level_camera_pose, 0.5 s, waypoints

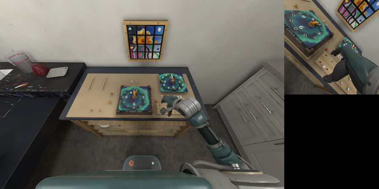R 155 553 292, 0 100 0, -23 0 97, 87, tips 16 -3 124, 23 98 126, 6 101 125, -10 40 66, -22 39 59. Base. Head 0 54. Camera 1454, 0 81 59, 100 0 0
R539638323500600500477500597087t500500500i500500500m500500500r500500500l500500500 B500500500 E500500

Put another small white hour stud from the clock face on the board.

R539641323500600501484499599040t499525500i501477499m500475500r500501500
